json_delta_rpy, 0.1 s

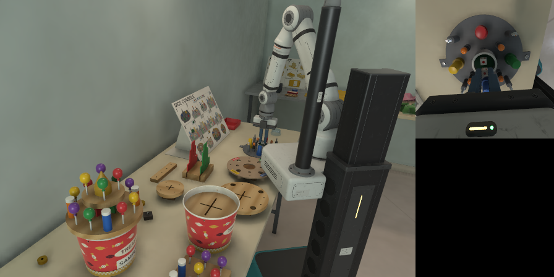R 393 107 65, 0 0 -100, -56 -83 0, 13. Base. Camera -905 660 642, 90 -19 -39, -19 -98 4

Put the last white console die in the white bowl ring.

{"arm": {"position": {"x": 0.9, "y": 0.2, "z": -1.0}, "grip": 0.00}}
